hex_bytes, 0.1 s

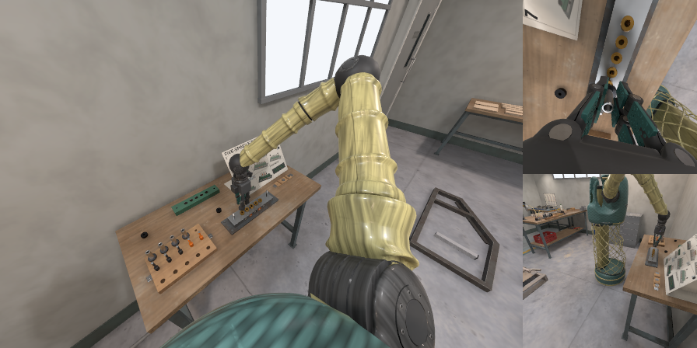R -92 665 578, 0 100 -1, 68 -1 -74, 17. Base. Camera 1609, 0 64 76, 100 0 0

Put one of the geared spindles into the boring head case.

7FE80280D800800800FFF800800800
